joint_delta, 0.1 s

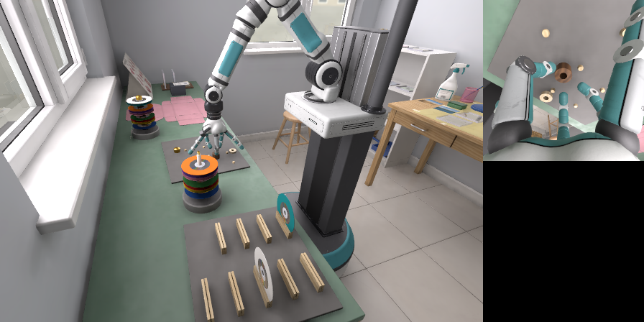R joints 10 34 119 0 28 87, 504 -76 57, 0 0 -100, -12 -99 0, 53, tips 0 -34 147, 113 -36 129, 20 28 146, -20 28 147, -112 -36 129. Torso joints 650. Base. Camera 720 864 606, -29 -79 -54, -94 33 2

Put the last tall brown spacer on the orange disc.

R501527496501476498484t500509500i500500500m494493500r506492500l500500500 B500500500
